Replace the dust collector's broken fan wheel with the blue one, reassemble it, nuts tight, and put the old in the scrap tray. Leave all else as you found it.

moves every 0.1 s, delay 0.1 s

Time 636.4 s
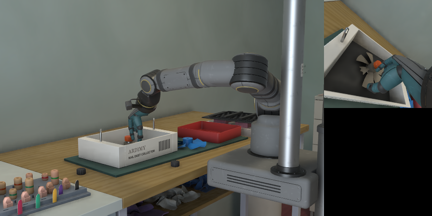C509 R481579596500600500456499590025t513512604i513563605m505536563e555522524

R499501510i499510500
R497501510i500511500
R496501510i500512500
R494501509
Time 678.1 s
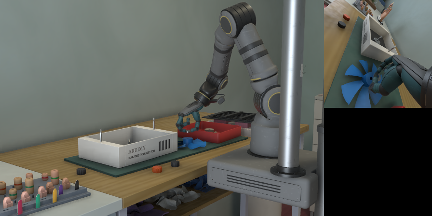C509 R524584635497600499402497479009t515524591i516553592m506538552e558488584

hold
R500503501
R500506500
R500509499
R500510499
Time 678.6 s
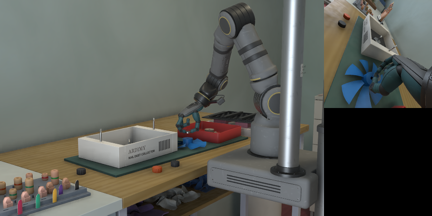C509 R524585635497600499402497479009t515524591i516553592m506538552e557488584

R500511499
R500510500
R501509500
R500506500
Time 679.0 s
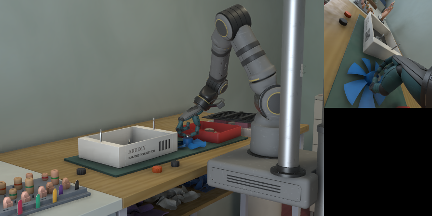C509 R524588634497600499402497479009t515524591i516553592m506538552e554490585

Rt502509496i501492497
R500502501
hold
hold
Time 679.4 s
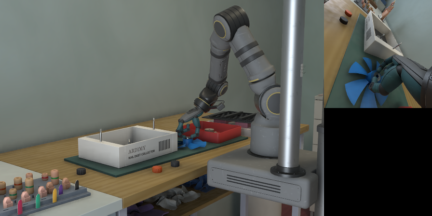C509 R524589634497600499402497479009t516524591i516553592m506538552e553490586

Rt501510496i501491496
hold
Rt500508497i500493497
R500500500500501500500t500502499i500497499
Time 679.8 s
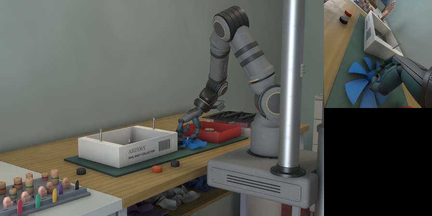C509 R524589634497600499402497479008t516524591i515553592m506538552e553491586

Rt500499500i501500500
Rt500498500i501501500
R500500500500500500500t499497500i500503500
Rt500497500i500504500
